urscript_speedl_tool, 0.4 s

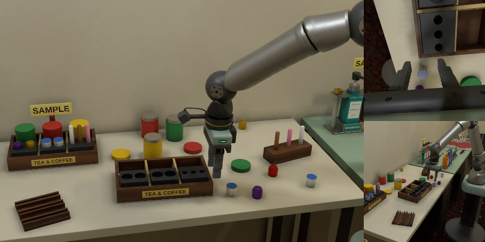R 95 670 1105, -3 100 0, -15 0 99, 46. Camera 1573, 1 44 90, 100 -2 0

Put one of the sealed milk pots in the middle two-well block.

speedl(in_tool([-0.105, -0.022, 0.024, -0.01, -0.06, 0.00]), a=5)
rq_move(148)
